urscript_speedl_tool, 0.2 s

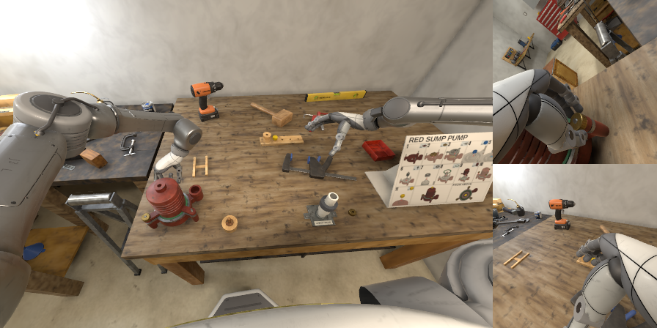R 256 426 482, -59 79 -18, -31 -1 95, 104, tips 8 -18 128, 25 121 130, 6 121 130, -12 122 126. L -304 605 426, 3 97 -22, 92 6 38, 28, tips 15 -28 134, 26 -72 135, 7 -73 135, -11 -43 71. Base. Camera 689, 0 76 65, 100 0 0

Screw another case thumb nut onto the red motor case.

speedl(in_tool([-0.001, 0.002, 0.000, 0.00, 0.00, 0.00]), a=5) # right
rq_move(0) # right
set_thumb([0.000, 0.000, 0.000]) # right
set_index([0.000, 0.000, 0.000]) # right
set_middle([0.000, 0.000, 0.000]) # right
set_ring([0.000, 0.000, 0.000]) # right
speedl(in_tool([0.000, 0.000, 0.000, 0.00, 0.00, 0.00]), a=5) # left
rq_move(205) # left
set_thumb([0.000, 0.008, 0.000]) # left
set_index([-0.005, 0.003, 0.001]) # left
set_middle([0.000, 0.019, 0.000]) # left
set_ring([0.000, 0.000, 0.000]) # left
set_base([0.000, 0.000, 0.00])
